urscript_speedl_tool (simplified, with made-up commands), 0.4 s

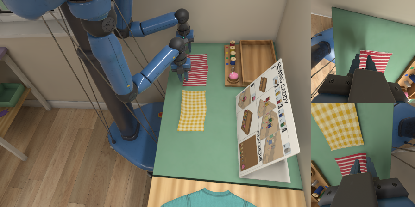R 4 974 894, 8 100 -2, -98 8 15, 22. L 39 976 1117, 8 100 -2, 98 -8 -15, 22. Base. Camera 1026, -12 79 60, 99 15 0

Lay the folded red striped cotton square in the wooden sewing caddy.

right: speedl(in_tool([-0.002, 0.003, 0.017, 0.00, 0.00, 0.00]), a=5)
right: rq_move(195)
left: speedl(in_tool([0.000, -0.003, 0.017, 0.00, 0.00, 0.00]), a=5)
left: rq_move(195)
set_base([0.000, 0.000, 0.000])
